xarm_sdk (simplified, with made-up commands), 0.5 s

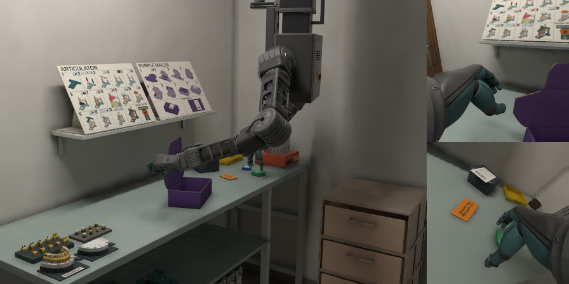R 238 -339 68, 0 1 -100, 73 -68 -1, 86, tips 15 -4 124, 24 97 125, 6 97 125, -10 40 66. L 478 313 182, 47 -55 -69, -88 -33 -33, 34, tips 15 -22 124, 23 -72 125, 6 -71 125, -10 -40 67. Base. Camera -300 1972 671, 31 -93 -20, -95 -32 0
right.set_servo_cartesian([238.1, -338.7, 67.8, -179.5, -0.2, 46.9])
right.set_gripper_position(760)
right.move_thumb(15.0, -3.8, 124.3)
right.move_index(24.1, 97.0, 125.5)
right.move_middle(6.4, 97.1, 125.5)
right.move_ring(-10.2, 40.3, 65.5)
left.set_servo_cartesian([477.9, 312.6, 181.5, -154.3, -39.8, -86.4])
left.set_gripper_position(303)
left.move_thumb(14.9, -22.3, 124.0)
left.move_index(23.4, -71.7, 125.4)
left.move_middle(6.1, -71.2, 125.3)
left.move_ring(-10.3, -39.7, 66.7)
base.move(0.0, 0.0, 0.0)

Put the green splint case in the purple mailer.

right.set_servo_cartesian([235.6, -355.6, 57.8, -179.5, -0.2, 47.1])
right.set_gripper_position(761)
right.move_thumb(15.0, -3.9, 124.3)
right.move_index(24.0, 97.5, 125.4)
right.move_middle(7.2, 96.8, 125.8)
right.move_ring(-10.3, 40.3, 65.6)
left.set_servo_cartesian([477.8, 312.6, 181.5, -154.3, -39.8, -86.4])
left.set_gripper_position(308)
left.move_thumb(14.8, -21.4, 124.2)
left.move_index(23.4, -72.3, 125.4)
left.move_middle(6.1, -71.6, 125.5)
left.move_ring(-10.3, -39.7, 66.5)
